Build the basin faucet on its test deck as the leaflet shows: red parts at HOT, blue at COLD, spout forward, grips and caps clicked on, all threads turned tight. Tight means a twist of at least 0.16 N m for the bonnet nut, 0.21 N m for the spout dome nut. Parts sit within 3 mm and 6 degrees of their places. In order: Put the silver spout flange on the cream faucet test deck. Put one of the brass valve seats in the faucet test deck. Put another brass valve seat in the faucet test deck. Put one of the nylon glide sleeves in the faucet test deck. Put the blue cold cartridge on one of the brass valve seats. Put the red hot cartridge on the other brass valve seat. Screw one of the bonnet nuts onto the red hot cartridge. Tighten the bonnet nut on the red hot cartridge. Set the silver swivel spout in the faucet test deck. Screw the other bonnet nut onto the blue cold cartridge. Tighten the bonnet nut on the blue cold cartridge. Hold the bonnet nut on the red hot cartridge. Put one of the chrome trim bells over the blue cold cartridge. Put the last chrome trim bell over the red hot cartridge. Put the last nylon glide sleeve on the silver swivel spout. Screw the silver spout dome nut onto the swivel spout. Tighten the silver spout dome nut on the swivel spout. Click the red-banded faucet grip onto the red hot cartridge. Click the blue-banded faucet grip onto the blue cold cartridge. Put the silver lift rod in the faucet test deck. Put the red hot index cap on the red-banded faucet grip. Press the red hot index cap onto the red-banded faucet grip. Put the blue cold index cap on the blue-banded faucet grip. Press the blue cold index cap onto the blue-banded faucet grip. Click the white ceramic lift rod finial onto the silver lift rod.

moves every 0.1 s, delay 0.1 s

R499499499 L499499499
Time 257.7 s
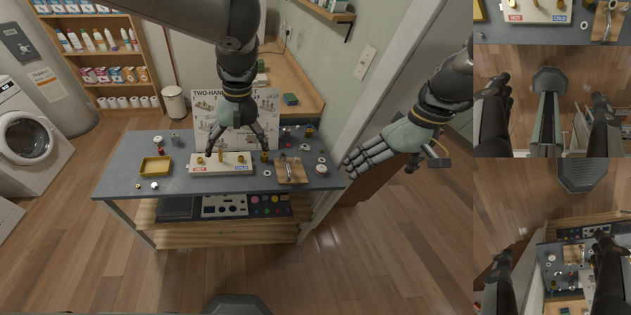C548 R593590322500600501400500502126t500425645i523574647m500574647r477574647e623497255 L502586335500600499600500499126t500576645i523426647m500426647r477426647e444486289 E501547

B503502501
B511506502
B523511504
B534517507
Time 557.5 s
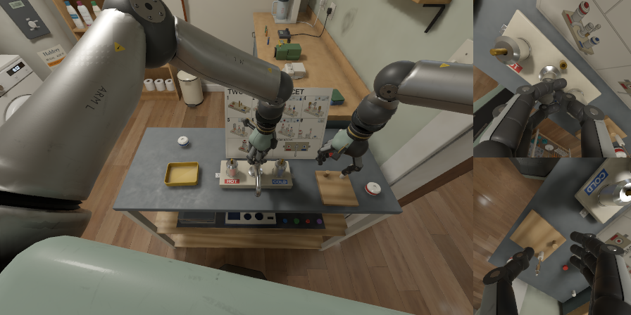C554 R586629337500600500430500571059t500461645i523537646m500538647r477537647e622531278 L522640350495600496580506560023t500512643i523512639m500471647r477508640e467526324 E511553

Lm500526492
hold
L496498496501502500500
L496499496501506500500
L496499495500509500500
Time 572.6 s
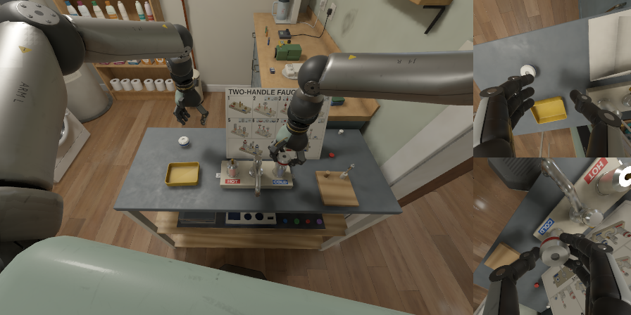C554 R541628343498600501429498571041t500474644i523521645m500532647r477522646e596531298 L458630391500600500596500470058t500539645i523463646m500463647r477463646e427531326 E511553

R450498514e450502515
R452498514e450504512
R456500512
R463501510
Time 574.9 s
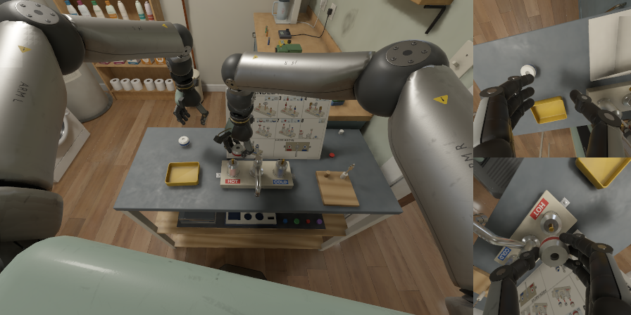C554 R504631355498600501429498571041t500473644i523520645m500532647r477522645e559536307 L458629390500600500596500471058t500539645i523463646m500463647r477463646e427531326 E511553

Rt500523492r500489496
R499499496m500476494
R498499495m500477494
R497499494501499500500
R497499494
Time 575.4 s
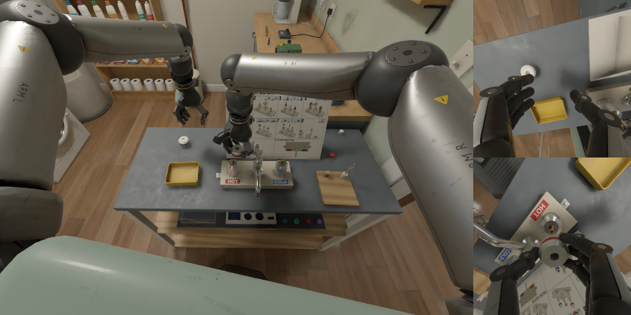C554 R504631354498600502429498571041t500473644i523520645m500532647r477522645e559536307 L458629390500600500596500470058t500539645i523463646m500463647r477463646e427531326 E511553

R497498494
R497498494501500501500
R497499494
R498499494
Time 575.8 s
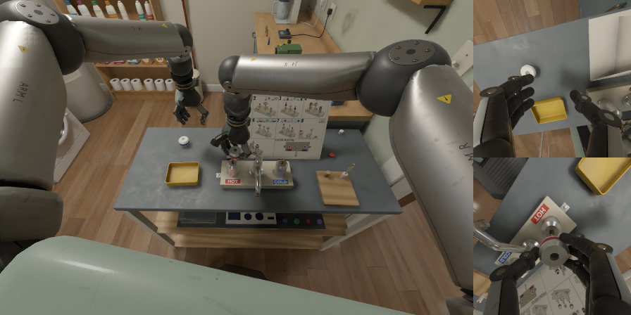C554 R502631352498600503429496570041t500473644i523520645m500532647r477522645e560536307 L458629390500600500596500470058t500539645i523463646m500463647r477463646e427531326 E511553

R498499494
R497499495501500500500t500522493i500494498r500490497
R497499495
R498500495
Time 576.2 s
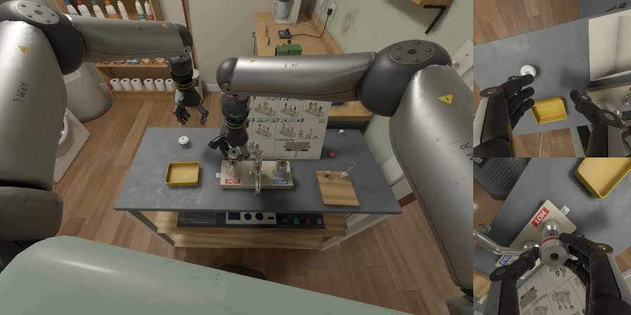C554 R500631350498600504429496570041t500473644i523520645m500532647r477522645e560536307 L458629390500600500596500470058t500539645i523463646m500463647r477463646e427531326 E511553

R499502495501500501500
R499504496
R500504498
R501504499
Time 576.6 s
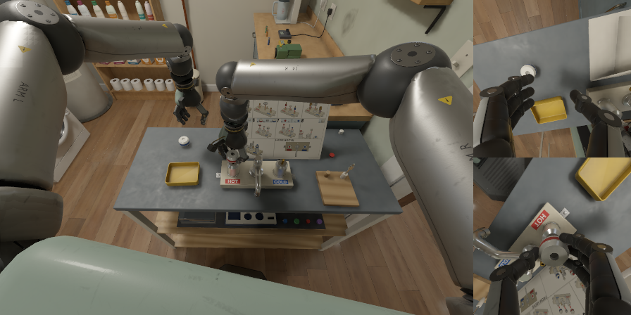C554 R499632349497600505429495570041t500473645i523520645m500531647r477522645e561537307 L458629390500600500596500470058t500539645i523463646m500463647r477463646e427531326 E511553

R501504499m500478494
R501504498
R501504498t500522493
R501505498
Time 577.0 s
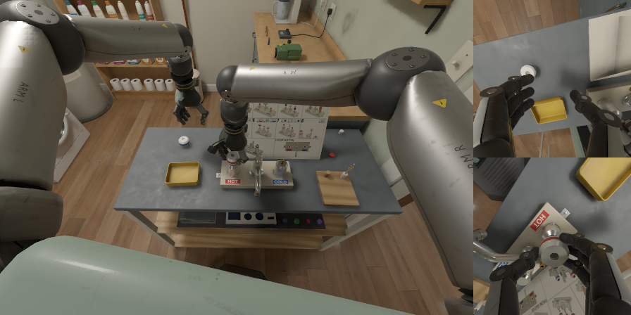C554 R500635349497600505429495570041t500473645i523520645m500531647r477522645e561538307 L458629390500600500596500470058t500539645i523463646m500463647r477463646e427531326 E511553

R501505499
R501504499
R501504498
R501504498e497501500
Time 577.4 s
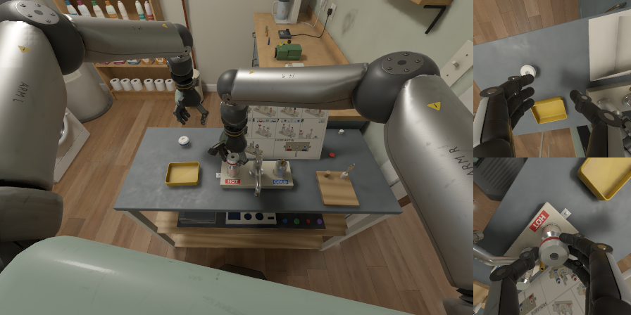C554 R500637349497600505429495570041t500473645i523520645m500531647r477522645e560540307 L458629390500600500596500470058t500539645i523463646m500463647r477463646e427531326 E511553

R501504498
R501499498
hold
hold
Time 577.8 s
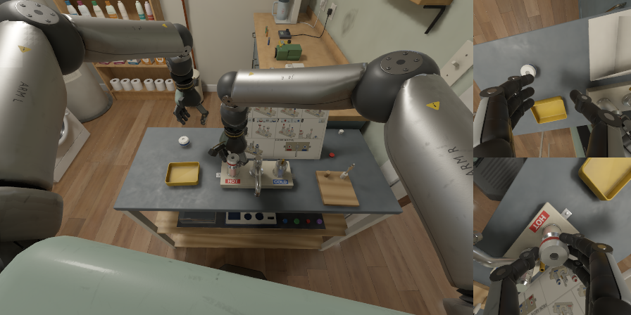C554 R500637349497600505429495570041t500473645i523520645m500531647r477522645e560539308 L458629391500600500596500471058t500539645i523463646m500463647r477463646e427531327 E511553

hold
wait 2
Rt500524492i500493498m500476494r500489497
R501501499t500528489i500491497m500475492r500487495
R501503499t500530488i500490497m500473492r500486495
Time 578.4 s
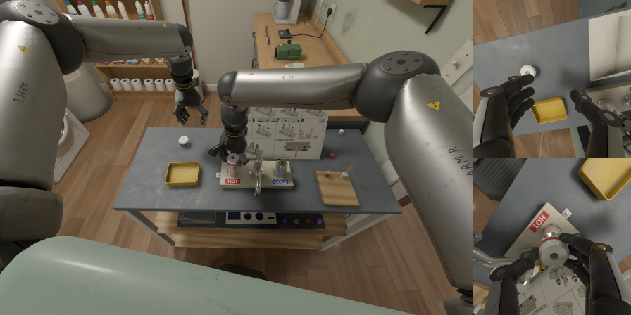C554 R500638349497600505429495570041t500473645i523520645m500531647r477522645e560539308 L458629390500600500596500470058t500539645i523463646m500463647r477463646e427531326 E511553

R501504498i500490497
R501506498
R501508498
R501509498
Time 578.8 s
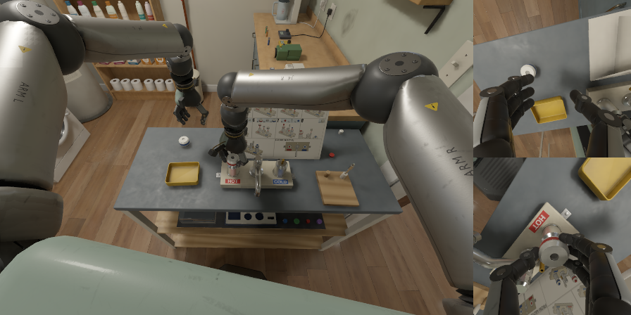C554 R500638349497600505429494570040t500473644i523519644m500531646r477521645e560540308 L458629391500600500596500471058t500539645i523463646m500463647r477463646e427531327 E511553

R501509498500500500500t500531486i500490497m500477495r500487497
hold
hold
R501505498
